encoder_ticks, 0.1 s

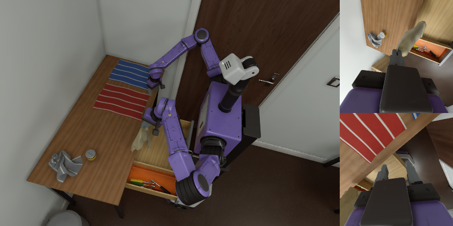R joints 135 47 31 114 91 70 -123, 458 -254 282, 0 0 -100, -50 -87 0, 51. L joints 154 51 59 130 -45 -90 7, 415 155 500, 43 0 -91, -91 1 -43, 2. Torso joints 829. Base. Camera 302 655 1365, 0 -58 -82, -97 -20 14
3580,2583,2403,3350,3083,2843,651,51,3798,2623,2718,3532,1538,1023,2129,2,829,0,0,2048

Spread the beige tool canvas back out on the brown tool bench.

3580,2583,2403,3350,3083,2843,651,51,3798,2623,2718,3532,1537,1024,2129,3,829,0,0,2048
